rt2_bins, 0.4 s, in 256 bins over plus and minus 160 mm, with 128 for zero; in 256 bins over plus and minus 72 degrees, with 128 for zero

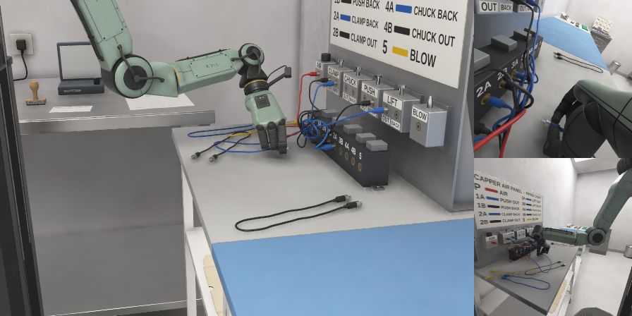R 585 62 13, 23 2 -97, -7 -100 -4, 0, tips 22 44 128, 25 68 130, 8 53 78, -14 50 70. Base. Camera 219 -1326 477, 17 93 -32, 98 -18 -1

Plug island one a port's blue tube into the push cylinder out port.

0 124 106 190 128 128 129 254 129 131 127 129 125 126 128 128 127 128 128 127 128 128 128
